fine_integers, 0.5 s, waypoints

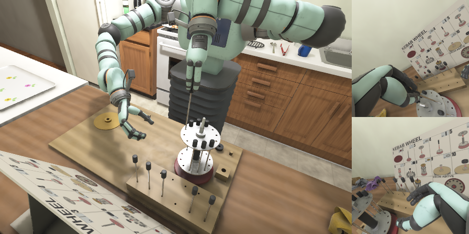R 571 28 151, -22 88 -43, 97 15 -18, 40, tips 13 13 105, 18 66 105, 3 66 105. L 527 135 316, 0 1 -100, -90 -43 0, 7, tips 13 -29 105, 18 -49 105, 3 -49 106. Base. Camera 914 287 541, -71 -34 -62, -48 87 7
57105,2764,15080,-14500,-15056,-7028,4042,1300,1267,10489,1806,6582,10544,333,6556,10550,52713,13545,31645,-26484,16812,132,713,1262,-2931,10455,1788,-4869,10515,293,-4938,10551,0,0,0

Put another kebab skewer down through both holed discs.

57124,2749,15064,-14501,-15049,-7020,4038,1313,1277,10491,1805,6643,10546,336,6561,10545,52767,13492,24540,-26495,16810,357,374,1248,-3136,10464,1770,-4776,10507,311,-4817,10527,2,-9,-1
